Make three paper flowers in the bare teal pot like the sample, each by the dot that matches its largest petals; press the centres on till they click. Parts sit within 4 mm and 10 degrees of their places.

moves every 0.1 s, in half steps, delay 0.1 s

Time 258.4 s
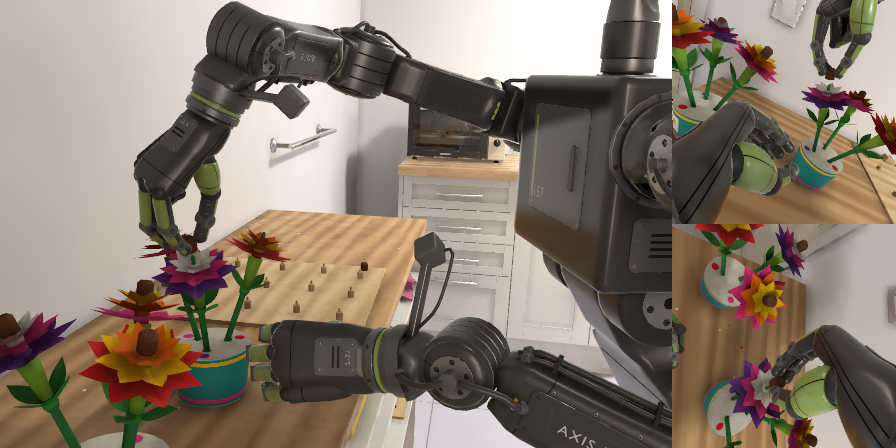C514 R460543420501593537424525440008t516534624i524558625m506558625r490543556l478542551e511495486 L488570409466540585594517530011t515466624i521440625m504440625r488440622l472438609e593574340

R501504508
R504506504
R504506504
R503508506
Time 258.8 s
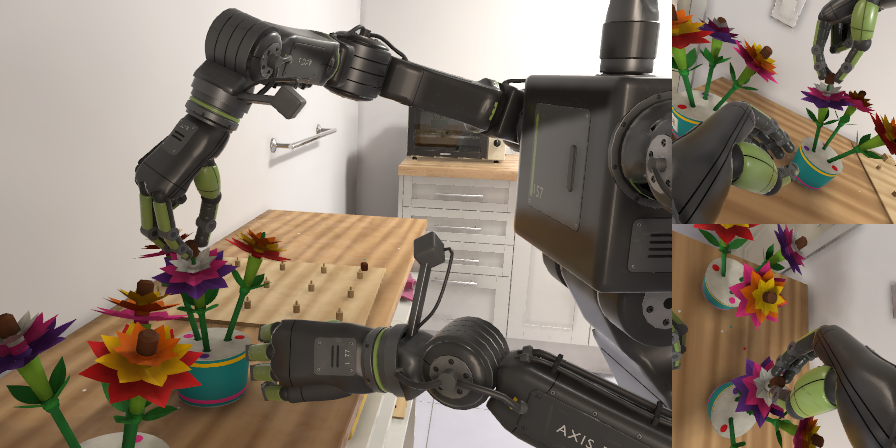C514 R460544421503594534424524440008t516534624i524558625m506558625r490543556l478542551e510496489 L488570409466540585594517530011t515466624i521440625m504440625r488440622l472438609e593574340

R501506508
R501504506
hold
hold
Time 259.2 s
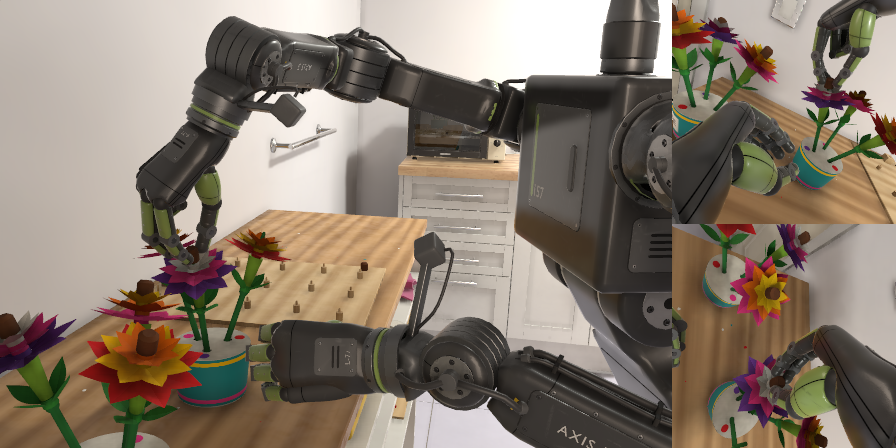C514 R460546422503594534424524440008t516534624i524558625m506558625r490543556l478542551e510496490 L488570409466540585594517530011t515466624i521440625m504440625r488440622l472438609e593574340

hold
hold
hold
R506496505
R505496507
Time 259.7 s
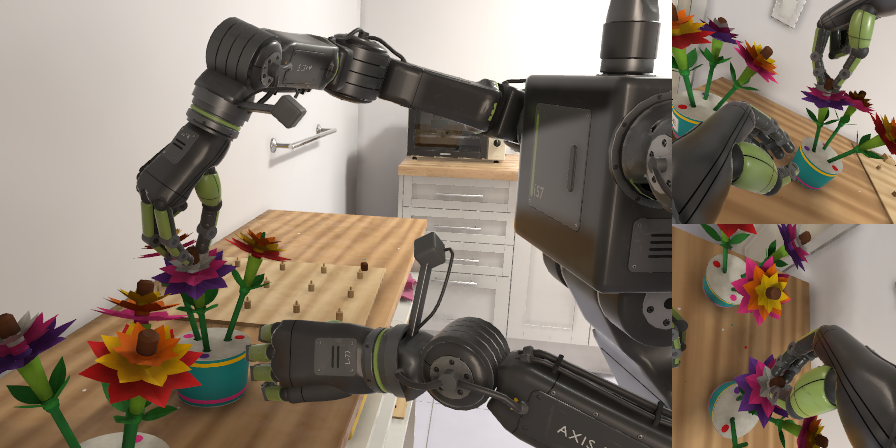C514 R460546422503594534424524440009t516534624i524558625m506558625r490543556l478542551e510496490 L488570409466540585594517530011t515466624i521440625m504440625r488440622l472438609e593574340

hold
hold
hold
Rt500504499i500498499m500498499
Rt500499500i500499500m500499500
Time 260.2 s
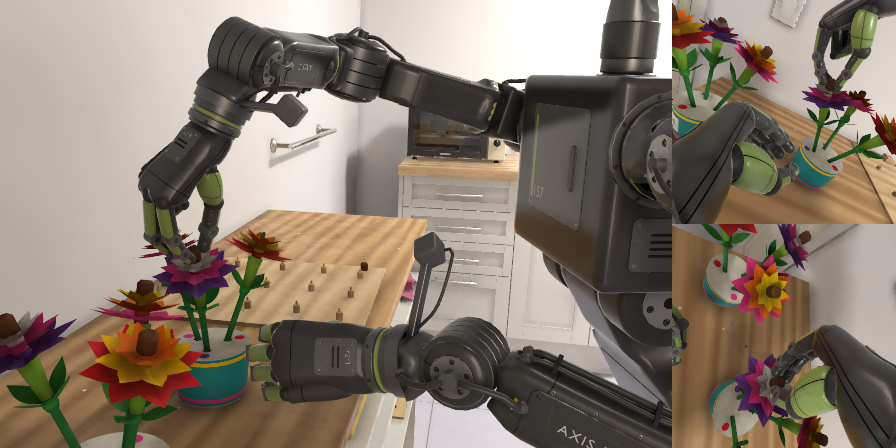C514 R461546422503594534424524440009t516534624i524558625m506558625r490543556l478542551e510496491 L488570409466540585594517530011t515466624i521440625m504440625r488440622l472438609e593574340

Rt500498500i500502500m500502500
Rt500496500i500505500m500504500
Rt500495500i500508500m500508500r500499502l500499501
Rt500496500i500506500r500498504l501497503
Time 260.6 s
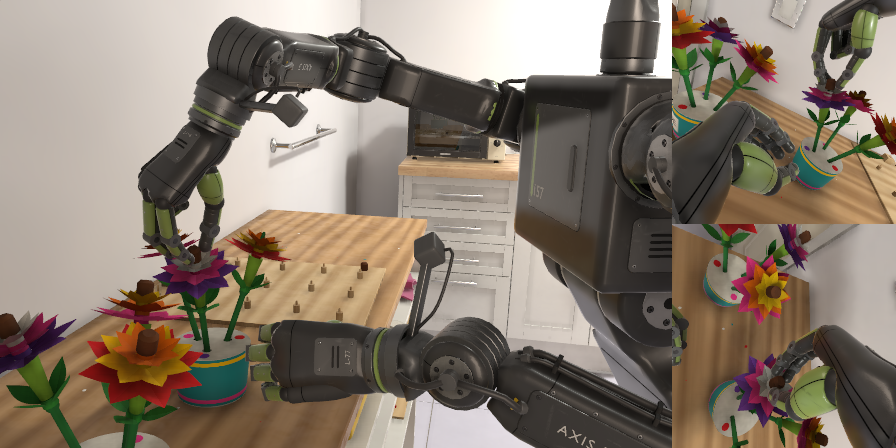C514 R461546422503594534424524440013t515532624i524560625m506560625r490543556l478542551e510496491 L488570409466540585594517530011t515466624i521440625m504440625r488440622l472438609e593574340

Rr500499503l500499503
Rm500501500r500497504l501499505
R502488498r500499505
R501472492i500499500l501499504
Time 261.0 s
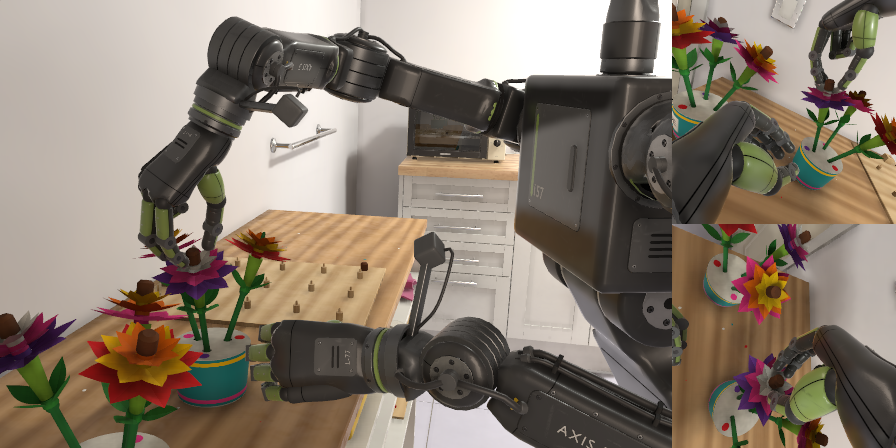C514 R461546422503594534424524440023t515528624i524566625m506566625r490540561l478540555e510496491 L488570409466540585594517530011t515466624i521440625m504440625r488440622l472438609e593574340

R505460507500510502500r500501503l500500502
R512456538499524506500l500500502
R518466570497532508500r500500501l500500501
R524488593497536506500r500500501
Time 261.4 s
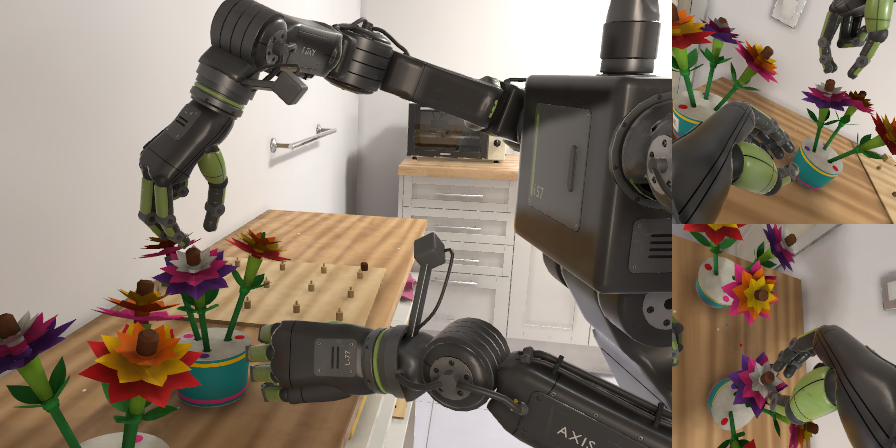C514 R461539424504594533419522446023t515528624i524565625m506566625r490540565l479539559e511492492 L488570408466540585594517530011t515466624i521440625m504440625r488440622l472438609e593574340

R526506606497538506500
R529512604497540506500
R531516602499540506500
R531518600499538506500
